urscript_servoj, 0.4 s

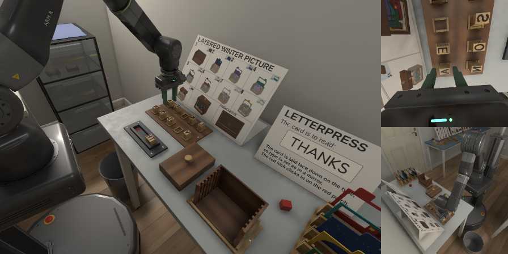R joints -19 53 84 0 43 101, 576 108 816, 0 0 -100, -99 -13 0, 41. Torso joints 459. Base. Camera 225 -503 1286, 46 59 -66, 82 -57 6
servoj([-0.3289, 0.9253, 1.4695, 0.0014, 0.7442, 1.7704])
rq_move(160)
set_torso([0.459])
set_base([0.000, 0.000, 0.0000])

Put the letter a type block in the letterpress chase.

servoj([-0.3299, 0.9290, 1.4700, 0.0010, 0.7411, 1.7715])
rq_move(253)
